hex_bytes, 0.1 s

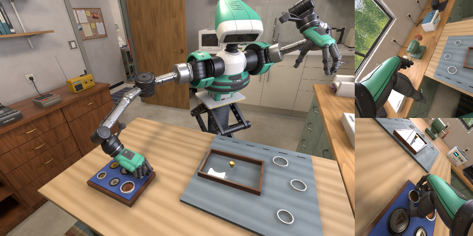R -190 533 500, 2 100 2, 96 -1 -29, 21, tips 17 22 107, 17 70 107, 7 45 66, -10 42 59, -22 40 54. L 479 200 656, 0 100 0, -40 0 92, 96, tips 15 12 123, 21 -106 124, 4 -106 125, -13 -107 122, -28 -104 102. Base. Camera 564, -4 49 87, 100 8 0

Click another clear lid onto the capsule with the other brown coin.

800800800800800800F0D80180C8088008008008008007F37F38007F3800800800800800800800800800000800800800800800800800800800800800800800800800800800800
